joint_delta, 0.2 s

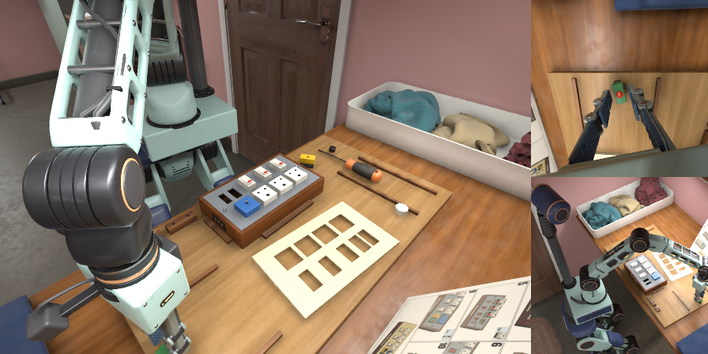R joints 15 45 -14 79 12 58 36, 566 -235 846, -1 0 -100, -92 -39 0, 33. Torso joints 281. Base. Camera 802 -225 1278, -65 45 -61, 58 82 -1

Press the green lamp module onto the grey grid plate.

R501504501504501491499500 B500500500
